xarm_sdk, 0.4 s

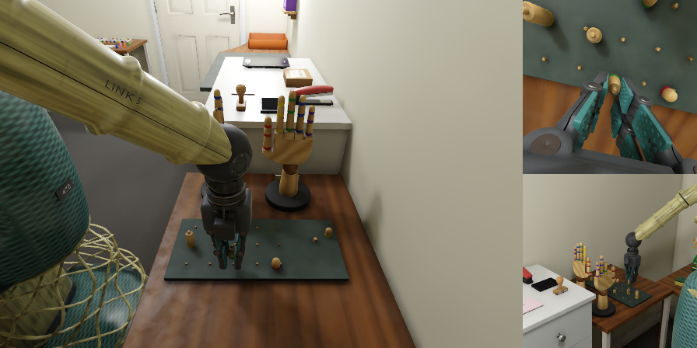R 627 -184 65, 1 0 -100, 100 -4 1, 16. Base. Camera 674 -525 506, 2 81 -58, 100 -1 2
arm.set_servo_cartesian([626.8, -183.9, 65.4, 179.6, 0.2, 87.8])
arm.set_gripper_position(118)
base.move(0.0, 0.0, 0.0)

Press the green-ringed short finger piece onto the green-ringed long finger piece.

arm.set_servo_cartesian([614.8, -131.1, 153.2, 179.7, 0.2, 87.8])
arm.set_gripper_position(0)
